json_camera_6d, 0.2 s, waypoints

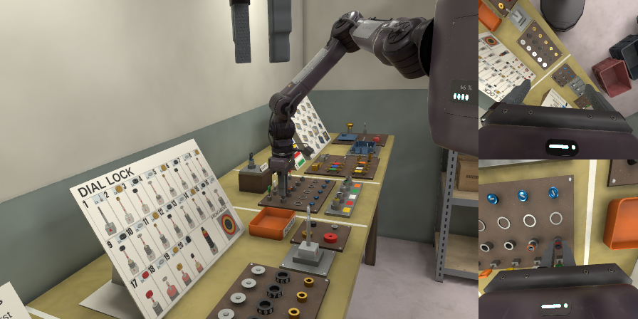R 145 104 1176, 5 96 27, -43 27 -86, 14. L 24 -129 430, 6 96 27, 31 24 -92, 110. Base. Camera 471, -6 -96 -27
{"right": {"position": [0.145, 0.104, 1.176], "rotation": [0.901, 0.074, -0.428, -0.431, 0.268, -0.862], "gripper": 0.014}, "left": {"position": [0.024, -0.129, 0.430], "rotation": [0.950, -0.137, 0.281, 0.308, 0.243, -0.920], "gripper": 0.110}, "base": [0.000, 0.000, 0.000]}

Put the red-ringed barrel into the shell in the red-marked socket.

{"right": {"position": [0.145, 0.094, 1.174], "rotation": [0.903, 0.072, -0.424, -0.427, 0.267, -0.864], "gripper": 0.000}, "left": {"position": [0.024, -0.129, 0.429], "rotation": [0.950, -0.136, 0.282, 0.308, 0.244, -0.920], "gripper": 0.110}, "base": [0.000, 0.000, 0.000]}
